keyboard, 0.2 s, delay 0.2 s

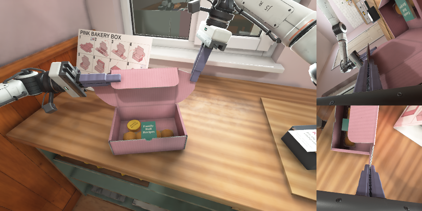R 126 258 449, -23 97 -5, -6 4 100, 2. L -129 236 396, 100 0 9, -4 90 43, 2. Base. Camera 455, 0 66 75, 100 0 0

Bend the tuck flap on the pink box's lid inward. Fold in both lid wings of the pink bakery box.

R> x2 L> r14 w2 k22 l2 x2
